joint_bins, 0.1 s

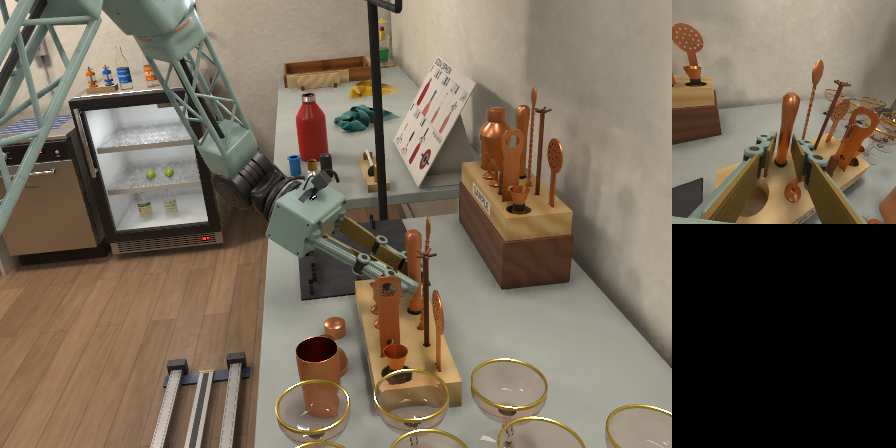R joints -21 43 112 -74 70 153, 784 -44 105, 24 -87 -42, -96 -27 1, 30. Torso joints 32. Camera 123 -583 613, 62 66 -43, 69 -71 -8

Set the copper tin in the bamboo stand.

127 128 128 129 129 127 44 128
